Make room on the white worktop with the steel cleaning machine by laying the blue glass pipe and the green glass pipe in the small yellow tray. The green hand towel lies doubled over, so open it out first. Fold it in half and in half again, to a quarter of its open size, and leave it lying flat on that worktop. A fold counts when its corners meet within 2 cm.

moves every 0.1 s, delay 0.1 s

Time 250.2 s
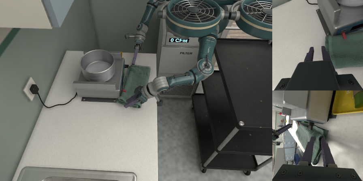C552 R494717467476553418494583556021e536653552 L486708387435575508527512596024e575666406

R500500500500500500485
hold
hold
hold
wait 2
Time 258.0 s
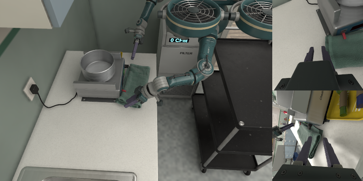C552 R493715478475547415486585551036e536655566 L486708387435575509527512596024e575666406

R503503492489505492500
R503503491489505492500
R503503491489505492500
R503503492489504492500
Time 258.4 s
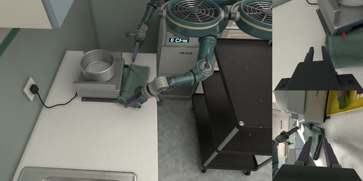C552 R494716475475537411499592539033e537663567 L486708387435575508527512596024e575666406

R502502492492503494500
R501501491495502496500
R499501491
R498501491
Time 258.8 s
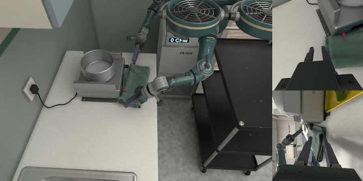C552 R495717471474530408508595529033e538670566 L486708387435575508527512596024e575666406

R497500492499500500500
R498499491
R498500492
R498500492
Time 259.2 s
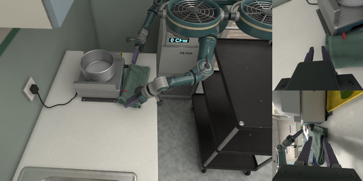C552 R494717468474529408508596528033e538671562 L486708387435575508527512596024e575666406

R498500494
R499499495
hold
hold
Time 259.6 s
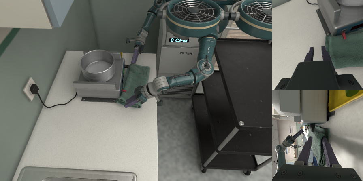C552 R493717466473529408508596528033e538671559 L486708387435575508527512596024e575666406

hold
R500500500500500500473
hold
hold
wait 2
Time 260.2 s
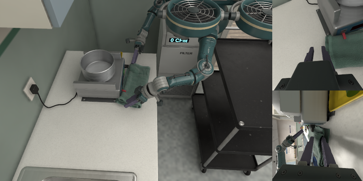C552 R493717466473529408508596528024e538670559 L486708387435575509527512596024e575666406

hold
hold
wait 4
R499500500501500500500
R498501500502500500500
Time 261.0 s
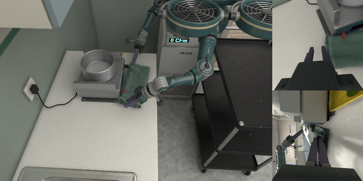C552 R493717466474529408508596528003e538670559 L486708387435575509527512596024e575666406

R496501500503500499500
R495501500504500499500
R494501501505500499500
R495502501505500499500
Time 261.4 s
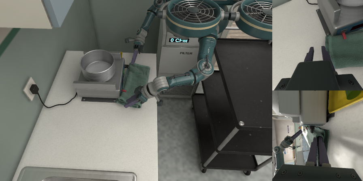C552 R492717466474533409509595531003e538668557 L486708387435575508527512596024e575666406

R494502501504501499500
R495502501503501499500
R495501501503500499500
R495502501503500499500
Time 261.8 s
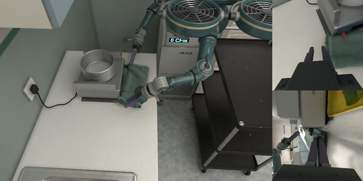C552 R490718466474538411510593537003e537665554 L486708387435575508527512596024e575666406

R495502500503500499500
R495502500503500499500
R495501500503500499500
R497501501
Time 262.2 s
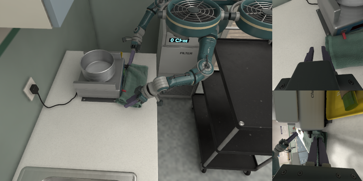C552 R488718466475542413511591540003e537663551 L486708387435575508527512596024e575666406

hold
R499500501501500500500
hold
hold
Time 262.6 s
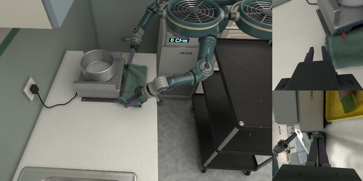C552 R487718467475544414512590542003e537663549 L486708387435575509527512596024e575666406

hold
hold
R499501500499500500500
hold
R498501500499500501500
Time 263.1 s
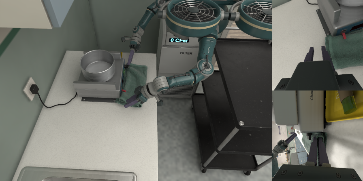C552 R487719467475543413512590542003e538663549 L486708387435575508527512596024e575666406

R497500500498500501505
R497500500
R498500500498500500509
hold
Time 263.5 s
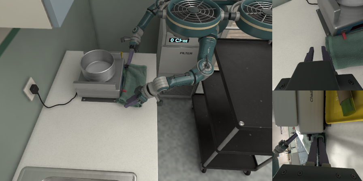C552 R486719467475541413511591540005e538665549 L486708387435575509527512596024e575666406

hold
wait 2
R500500501
hold
hold
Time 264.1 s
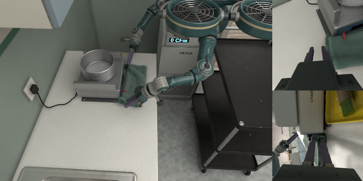C552 R486719467475540412511591539012e538665549 L486708387435575508527512596024e575666406

R500500501
R500500502
R500500503
R500500505
R500499507
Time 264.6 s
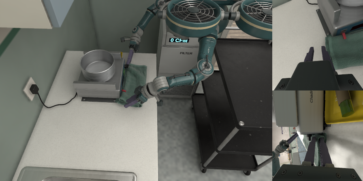C552 R486719467475541412511591539012e538665549 L486708387435575509527512596024e575666406

R501499508
R501499508
R501500508
R501500508
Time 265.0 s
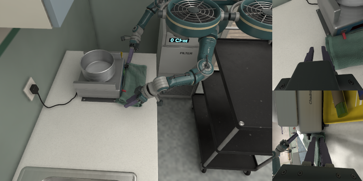C552 R486718470474541412511591539012e537664553 L486708387435575509527512596024e575666406

R501500508
R502499508
R504497510
R506495510499500501500
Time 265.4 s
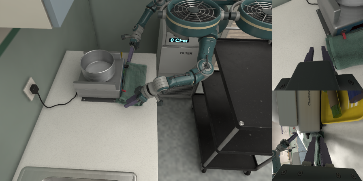C552 R486718473474541412511591539012e536663556 L486708387435575509527512596024e575666406

R507494511498500501500
R507494510498500500500
R506495508498500500500
R505496506
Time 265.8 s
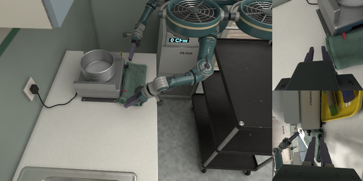C552 R489716478474539412510592537012e536661564 L486708387435575509527512596024e575666406

hold
hold
hold
R500500500 L499500504500500500497
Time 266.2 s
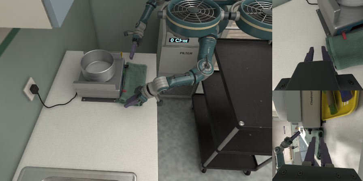C552 R490715479474538411510593536012e536661567 L486708387435575509527512596024e575666406

L498501510500500500493
L496501517
L495501521500500500490
L494500523
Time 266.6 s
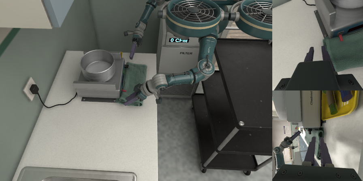C552 R490715479474538411510593536012e536661567 L485708390435575508527512596024e576666405

L495501524
L495502522500501500500
L495504519
L494506514500500500497
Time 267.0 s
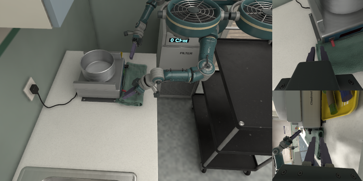C552 R490715479474538411510593536012e536661567 L483709400435576508527513595014e577666405

L494508509
L496509505
L497509502
L499509500
